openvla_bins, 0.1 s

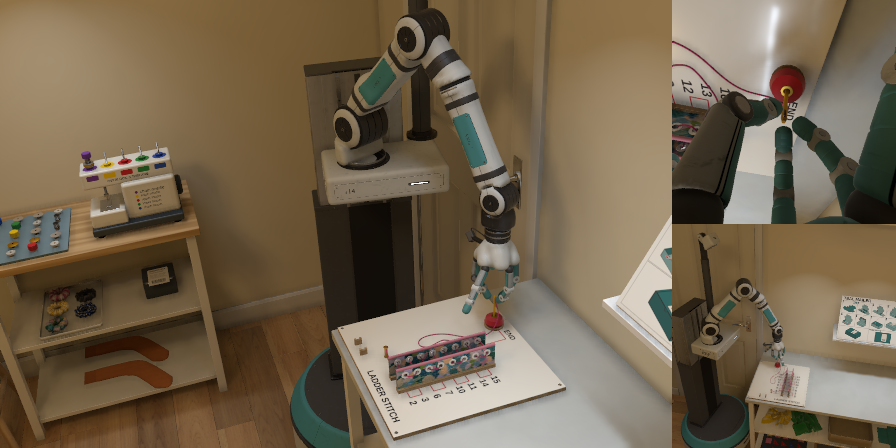R 381 170 1710, 5 91 41, 89 14 -43, 16, tips 0 -16 147, 113 -36 129, 9 13 146, -10 13 146, -113 -37 129. Base. Camera 1095, -9 -87 -48

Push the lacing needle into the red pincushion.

125 119 124 128 129 129 49 128 126 128 128 128 128 130 130 128 126 130 128 128 128 128 128 128 128
